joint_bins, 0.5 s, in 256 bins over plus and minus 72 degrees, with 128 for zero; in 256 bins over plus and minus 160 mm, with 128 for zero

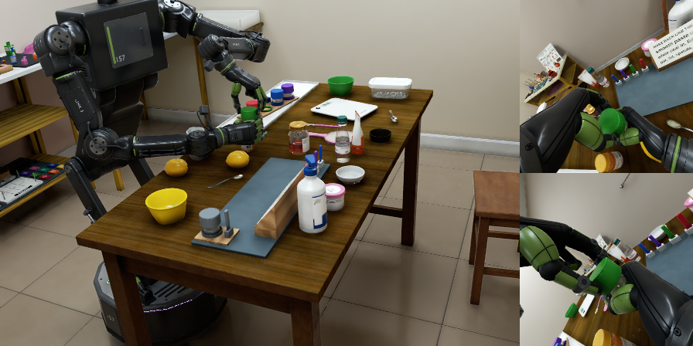R joints 19 1 -46 75 108 -25 -4, 424 204 891, -26 97 1, 97 26 0, 0, tips 16 49 119, 21 55 123, 5 43 122, -12 50 122, -27 83 110. L joints 58 37 -67 124 32 -114 96, 439 161 939, 0 0 -100, -87 -50 0, 44, tips 17 -16 125, 25 -76 125, 6 -74 125, -10 -43 56, -22 -42 51. Torso joints 440. Base. Camera 1545 -991 1514, -61 65 -45, 75 65 -9

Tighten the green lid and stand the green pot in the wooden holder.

128 128 128 128 128 128 128 0 127 129 128 128 128 127 129 127 127 128 127 128 128 127 128 128 141 128 134 133 153 101 78 129 119 122 127 133 127 128 132 126 128 128 128 128 128 128 128 128 128 128
